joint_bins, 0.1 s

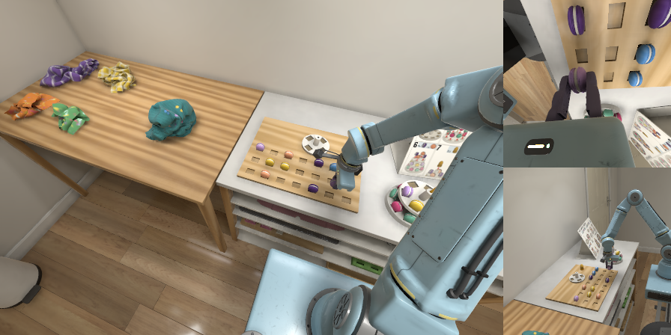R joints 13 34 27 125 -33 31 107, 464 72 102, -1 7 -100, 99 14 0, 24. Torso joints 535. Base. Camera 8 210 712, 54 20 -82, 34 -94 0

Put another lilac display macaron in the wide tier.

143 123 126 132 143 129 90 64 128 128 128 128
